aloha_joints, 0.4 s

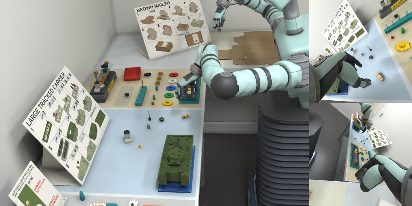R joints 8 85 39 118 149 -105 10, 390 -352 202, 0 0 -100, 53 85 0, 0, tips 18 37 68, 15 40 104, 5 36 62. L joints 99 61 -73 122 104 -123 151, 522 149 107, -1 0 -100, -89 -46 1, 27, tips 13 -12 105, 13 -67 105, 5 -37 63. Torso joints 145. Base. Camera 374 1511 919, 17 -84 -52, -98 -15 -9
[1.725, 1.058, -1.270, 2.124, 1.812, -2.147, 2.630, 0.34, 0.013, -0.012, 0.105, 0.013, -0.067, 0.105, 0.005, -0.037, 0.063, 0.136, 1.480, 0.683, 2.067, 2.603, -1.826, 0.175, 0.00, 0.018, 0.037, 0.068, 0.015, 0.040, 0.104, 0.005, 0.036, 0.062, 0.145, 0.000, 0.000, 0.000]

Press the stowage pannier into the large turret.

[1.653, 0.965, -1.359, 2.073, 1.682, -2.133, 2.741, 0.35, 0.013, -0.011, 0.105, 0.013, -0.067, 0.105, 0.005, -0.037, 0.063, 0.135, 1.479, 0.685, 2.067, 2.604, -1.827, 0.175, 0.00, 0.017, 0.037, 0.067, 0.015, 0.039, 0.105, 0.005, 0.036, 0.062, 0.145, 0.000, 0.000, 0.000]
